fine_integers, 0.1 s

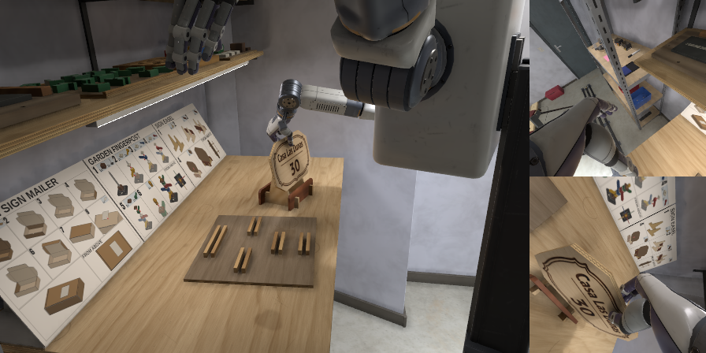R 602 -397 1091, -13 -59 -80, 96 12 -24, 4, tips 16 35 124, 24 54 125, 6 53 125, -10 43 56, -22 42 51. L 313 310 1455, 29 -6 -96, 21 -97 12, 96, tips 15 12 123, 21 -106 124, 4 -106 125, -13 -107 122, -28 -104 102. Base. Camera -92 738 1488, 54 -76 -36, -83 -56 -5
60215,-39674,109087,17325,21185,-8115,394,1550,3498,12420,2379,5444,12513,568,5339,12509,-1028,4265,5557,-2193,4151,5096,31317,30958,145520,29981,3451,4344,9600,1507,1198,12309,2109,-10564,12424,398,-10618,12530,-1253,-10692,12153,-2812,-10438,10221,0,0,0

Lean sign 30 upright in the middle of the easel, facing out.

60323,-39655,108887,17442,21280,-8293,0,1470,5093,11837,2178,4724,12265,526,4476,12052,-1064,4215,5609,-2118,4068,5167,31291,30966,145559,29974,3450,4348,9600,1500,1196,12309,2112,-10564,12425,394,-10617,12530,-1257,-10692,12153,-2815,-10438,10222,-12,20,-2
